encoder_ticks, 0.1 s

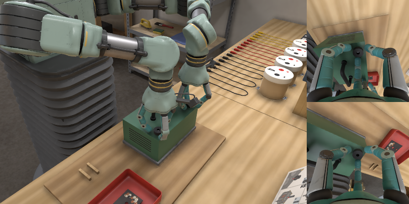R joints 108 10 -118 78 -91 84 -50, 555 -35 140, 0 0 -100, -7 -100 0, 38, tips 0 -27 146, 23 13 146, -23 14 147. L joints 96 27 -96 86 -118 105 46, 553 137 140, 0 0 -100, 93 36 0, 38, tips 0 27 146, 23 -14 147, -23 -14 147. Torso joints 333. Base. Camera 869 -458 632, -50 63 -60, 77 63 2
3279,2160,710,2937,1014,3006,1477,38,0,-27,146,23,13,146,-23,14,147,3145,2357,951,3030,709,3247,2576,38,0,27,146,23,-14,147,-23,-14,147,333,0,0,2048

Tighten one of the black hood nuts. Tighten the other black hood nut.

3280,2160,711,2937,1015,3008,1072,38,0,-27,146,24,13,146,-23,14,147,3118,2357,996,3025,664,3291,2958,38,0,26,146,23,-13,147,-24,-14,147,333,0,0,2048
